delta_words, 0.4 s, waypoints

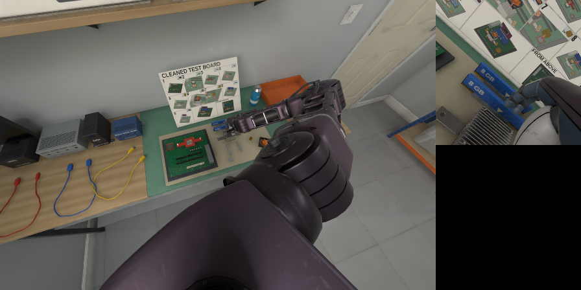R 64 652 441, 0 100 0, -30 0 95, 67, tips 12 -1 104, 20 79 106, 5 80 105, -8 34 55, -18 33 50. Base. Head -42 62. Camera 728, 0 88 47, 100 0 0

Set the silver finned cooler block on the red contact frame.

R down 35 open 1t500500500i500500500m500500500r500500499l500500500 B500500500
